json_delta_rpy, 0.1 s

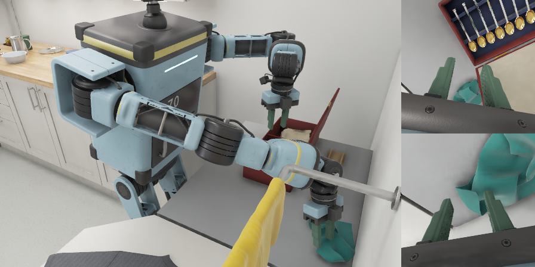R 588 -41 50, 20 -19 -96, 45 89 -8, 44. L 355 186 249, -1 0 -100, 68 74 -1, 37. Base. Camera 608 -719 750, -45 74 -50, 86 51 -2

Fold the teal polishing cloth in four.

{"right": {"position": {"x": 0.4, "y": 0.2, "z": -3.5}}}
